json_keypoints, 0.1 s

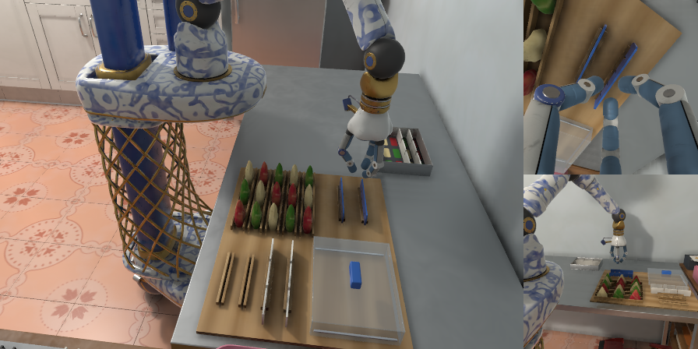R 488 -276 102, -1 -1 -100, 100 2 -1, 20, tips 0 -17 147, 16 9 146, -15 9 147. Base. Camera 354 -1044 629, -10 80 -60, 99 13 2
{"arm": {"points": [488.4, -275.5, 221.7, 467.9, -276.6, 101.9, 507.4, -275.9, 101.6], "thumb": [0.0, -17.5, 146.9], "index": [15.5, 9.0, 146.3], "middle": [-15.5, 8.8, 146.5]}, "base": [0.0, 0.0, 0.000]}

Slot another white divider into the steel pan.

{"arm": {"points": [458.7, -322.7, 221.5, 437.9, -324.1, 101.6, 477.6, -323.5, 101.3], "index": [15.6, 9.2, 146.3], "middle": [-15.5, 8.9, 146.5]}, "base": [-0.1, -0.1, 0.000]}
